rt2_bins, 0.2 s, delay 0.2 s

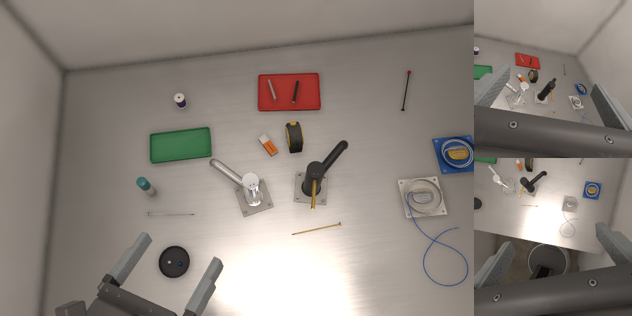R 475 -23 600, 33 19 -93, 50 -86 0, 110. L 410 447 434, 88 -37 -30, -29 -91 28, 110. Base. Camera 341 313 976, 36 10 -93, 6 -99 -9

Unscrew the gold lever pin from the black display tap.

0 128 128 128 128 128 128 0 147 118 113 109 130 123 89 128 128 128
